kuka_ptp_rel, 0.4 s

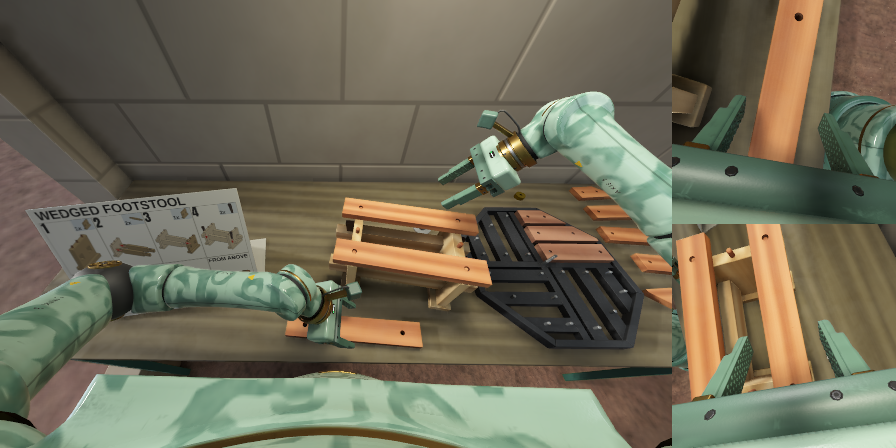R joints 57 54 -45 97 127 -97 -18, 489 -236 260, 8 58 -81, 99 -16 -1, 68. L joints 48 30 -91 120 63 -68 16, 252 -25 62, -3 -53 -85, -100 6 0, 75. Torso joints 408. Base. Camera 118 2 617, 61 2 -80, 3 -100 0

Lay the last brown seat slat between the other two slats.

L: PTP_REL {A1 -1.75, A2 -0.85, A3 -0.45, A4 -3.13, A5 -1.94, A6 2.58, A7 -2.33}
